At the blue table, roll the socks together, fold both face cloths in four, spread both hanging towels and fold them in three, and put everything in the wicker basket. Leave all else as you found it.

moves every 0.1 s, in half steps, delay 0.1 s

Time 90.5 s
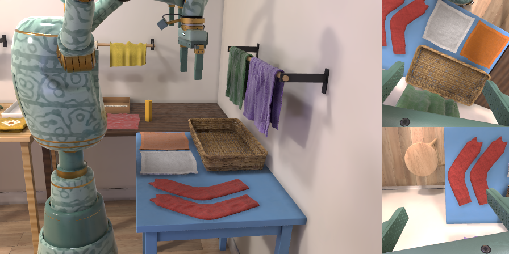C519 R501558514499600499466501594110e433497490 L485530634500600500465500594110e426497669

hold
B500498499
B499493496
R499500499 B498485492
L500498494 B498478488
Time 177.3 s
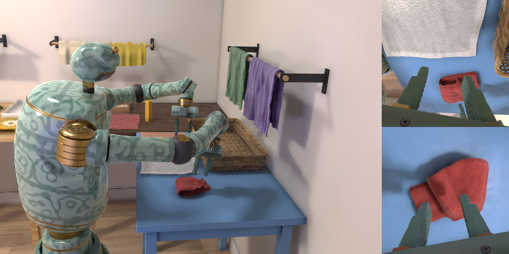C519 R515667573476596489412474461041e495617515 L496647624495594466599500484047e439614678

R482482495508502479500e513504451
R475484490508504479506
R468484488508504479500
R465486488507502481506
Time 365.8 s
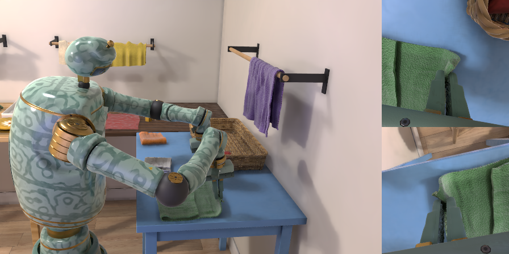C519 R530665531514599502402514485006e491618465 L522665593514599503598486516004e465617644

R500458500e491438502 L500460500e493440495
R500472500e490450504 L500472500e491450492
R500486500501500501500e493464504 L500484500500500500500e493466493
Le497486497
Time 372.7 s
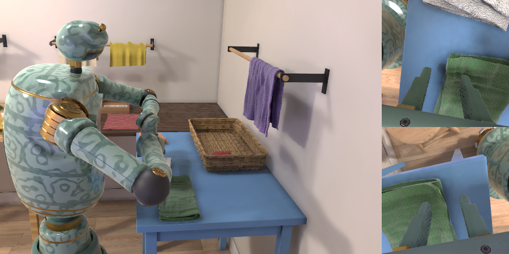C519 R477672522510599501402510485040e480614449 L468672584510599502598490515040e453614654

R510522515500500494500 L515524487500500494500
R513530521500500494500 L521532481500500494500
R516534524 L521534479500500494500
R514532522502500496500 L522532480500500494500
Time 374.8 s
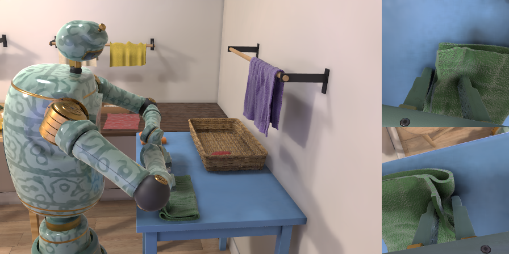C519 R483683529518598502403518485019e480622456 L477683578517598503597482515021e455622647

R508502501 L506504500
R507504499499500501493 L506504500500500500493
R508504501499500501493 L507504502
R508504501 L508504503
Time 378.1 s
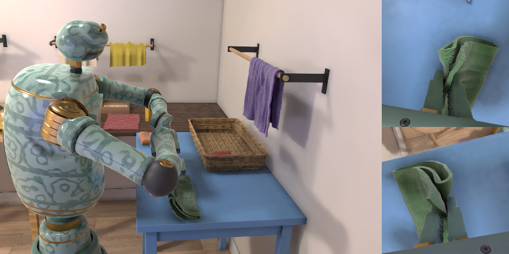C519 R491668530516599502402516485007e484612456 L485668579515599503598484515008e459611648

R531446505502500493500 L531446505502500493500
R534440508501500492500 L534440508501500492500
R536438508501500492500 L534438508501500492500
R535440509501500492500 L535442509502500493500
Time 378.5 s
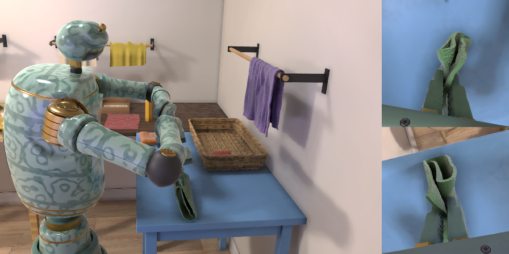C519 R498655532522597503404522485007e487603457 L492655580522598504596478515008e462602648

R533444513501500492500 L535444512502500490500
R533446516501500489500 L533446516502500487500e498476507
R534442520502500487500 L533444522502500487500
R533442525502500487500 L533444525502500487500
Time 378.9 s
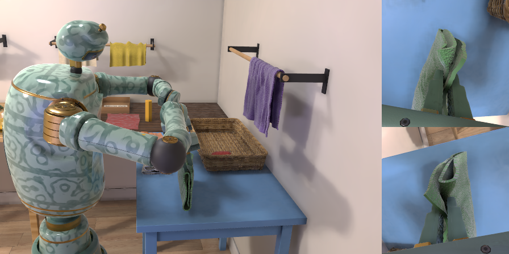C519 R506643535529596504406529485007e489595460 L500643584529596505595471515008e462595650

R532444527502500487500e510476526 L535444528502500487500
R535446530502500487500 L535446530502500487500
R536454532502500487500 L533452532502500487500
R535460533502500487500 L536460532502500487500
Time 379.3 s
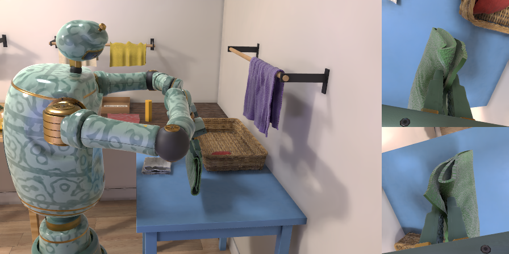C519 R512633541536593506408536486007e491591465 L506633589536593506592464514008e460591652

R537464536502500487500 L540464536502500487500
R541470541502500487500 L541470541502500487500
R545472548502500487500 L545472548501500489500
R548472554502500487500 L548474554502500487500
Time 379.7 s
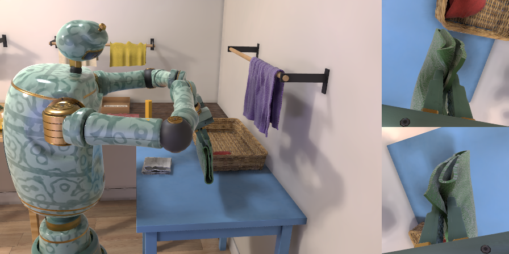C519 R521626549544590507411544486007e493588472 L514626597543590507589456513008e457589655

R549474558502500487500 L550476557502500487500
R548478557502500487500 L548478554502500487500
R542480551502500487500 L542480551502500487500
R536484543502498487500 L536482543502500487500
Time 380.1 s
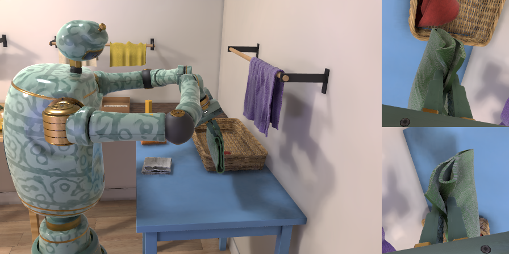C519 R531622561550586507415551487007e494587484 L525622609551586508585449513008e454591659

R526488533504498486500 L525486531502500487500
R519490521504500486500 L519490521502500487500
R509494510 L509494510
hold
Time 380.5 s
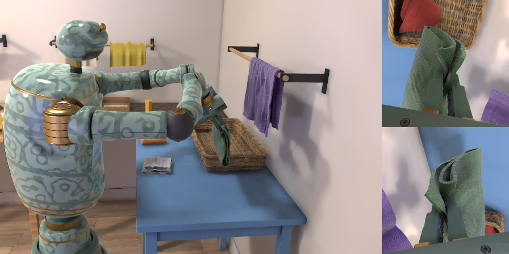C519 R536619567558581509420558487007e494587491 L530619615557581510581442512008e452593661

L499498499
hold
R499498499
hold
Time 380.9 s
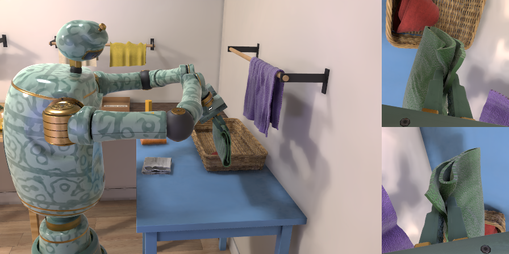C519 R536619567558581509420559488007e494588491 L530619615557581510580442512008e451593662

hold
hold
hold
B500501500
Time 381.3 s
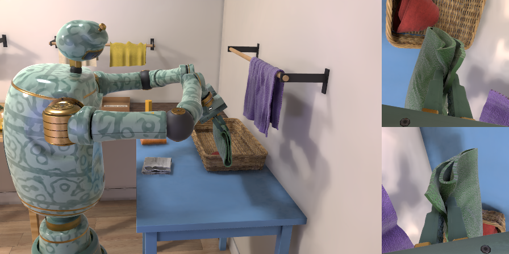C519 R536619567558581509420559488007e494588491 L530619615557581510580442512008e451593662

B500506500
B500514500
B500522500
B500530500
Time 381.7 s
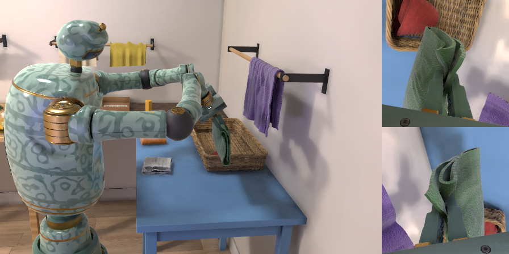C519 R536619570558581509420559488007e493588494 L530619619557581510580442512008e451593664

B500536500
B500542499
B500548499
B500553499
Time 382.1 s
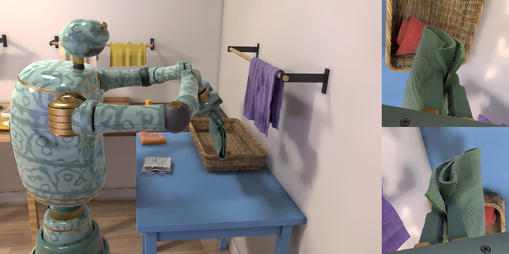C519 R533619586558581509420559488007e491588508 L527619634557581510580442512008e449593678

B501556500
B501559500
B500561500
B500561499
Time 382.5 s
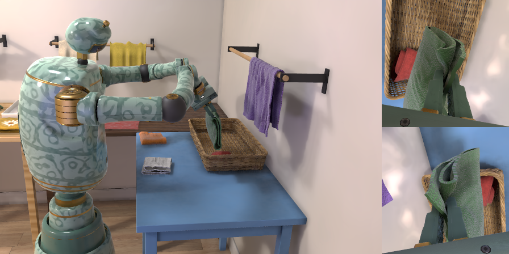C519 R530619610558581509420559488007e488588531 L524619658557581510580442511008e446593702

B500560499
B500558499
B500555500
B500553500
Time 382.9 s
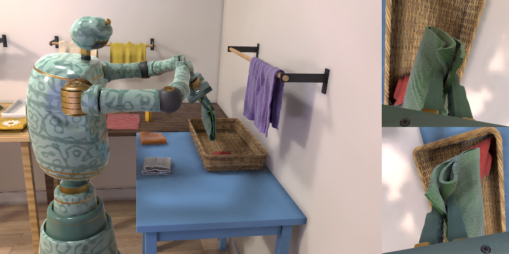C519 R526619634558581509420559488007e484588556 L520619683557581509581442511008e442593726

B500548500
B500543500
B501537500
B500529500
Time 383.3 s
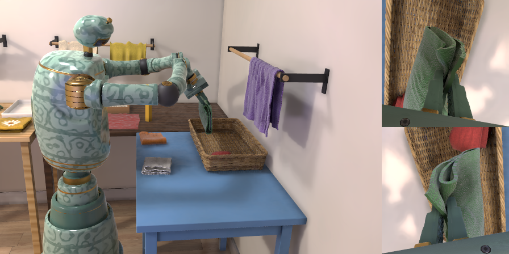C519 R523619654558581509420559488007e481588576 L517619703558581509580442511008e439593747

B500521500
B500514500
hold
hold
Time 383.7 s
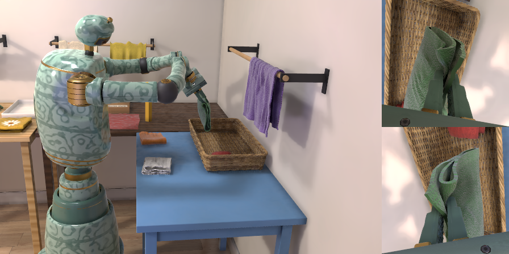C519 R522619662558581509420559488007e479588586 L516619711558581509580442511008e438593757

hold
hold
hold
hold
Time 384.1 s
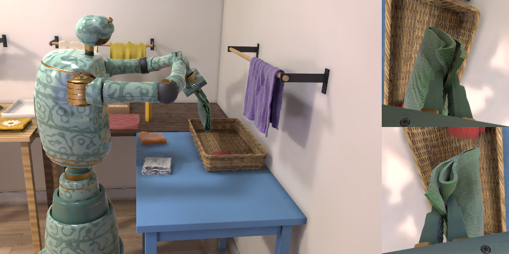C519 R522619662558581509420559488007e479588586 L516619710558581509580442511008e438593757

hold
hold
hold
hold
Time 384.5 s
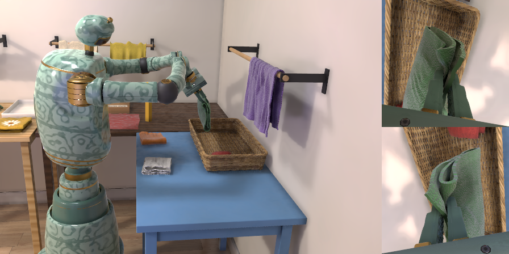C519 R522619662558581509420559488007e479588586 L516619710558581509580442511008e438593757

hold
R499502499 L499502499
R500516500e504510499 L500516500e504516502
R500534500500500500500e511524498 L500534500e507534505
R503550500e516538497 L501550501e511548506
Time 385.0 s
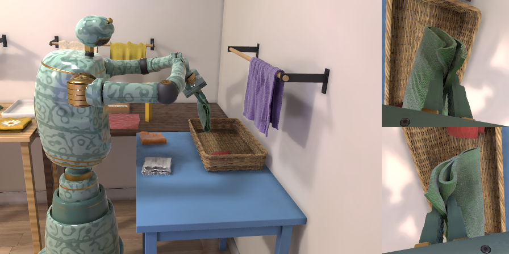C519 R522622662558581509420559488007e479588586 L516622710557581509580442511008e438594757

R503554500e516540497 L503552500500500500500e509550508
R497550500500500500500e516536497 L500550500e509546508
R496544498e516532497 L497544500e509544508
R497532500e516524497 L497532500e509538508
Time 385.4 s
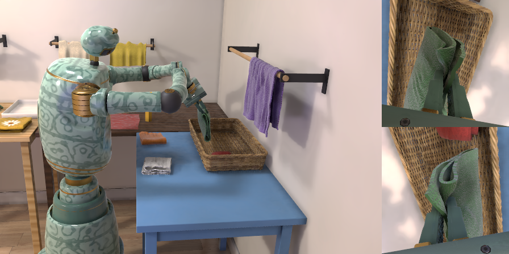C519 R522633662558581509420558488007e483597585 L517633710557581509581442511008e440604759

R499516499e511508498 L497516500e508524506
R496500498e504492496 L496500498
Re500492497
hold
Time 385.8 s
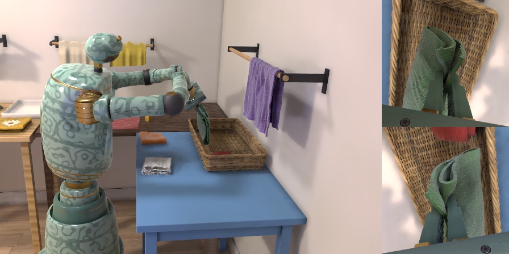C519 R522636662558581509420558488007e485599585 L516636710557581509581442511008e442610760

hold
hold
hold
R507498502500500494500 L507498502500500494500
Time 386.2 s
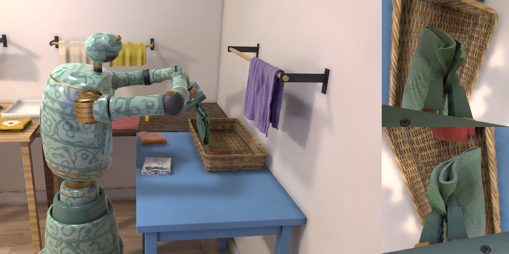C519 R522636662557581509420558488007e485599585 L516636710557581509581442511008e442610760

R518498503502500490500 L517498504501500492500
R534500505501500489500 L532500506501500489500
R544500507502500490500 L544500507501500489500
R550502509502500490500 L552502507501500489500
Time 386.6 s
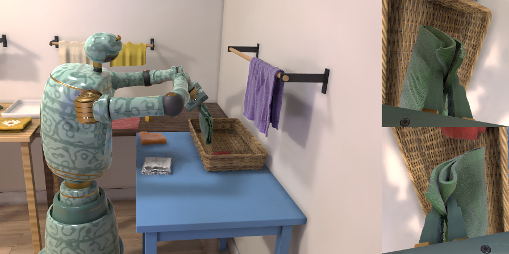C519 R528636663563577510424563488007e485601586 L523636711563577510577437511008e442612759

R556502509501500489500 L556502506501500489500
R556502509502500487500 L555502508501498489500
R553502509504500489500 L555502508501500489500
R552506507502500490500 L552504507502500490500
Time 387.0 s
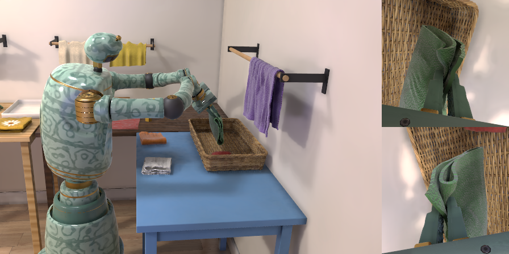C519 R539637665567573510428568489007e485603588 L533637713567573510573432512008e445614756

R552510507501498492500 L552510507501500492500
R553516509502498493500 L552516507501500492500
R553520509502500493500 L553522506502500493500
R550524509502500493500 L551526506502500493500
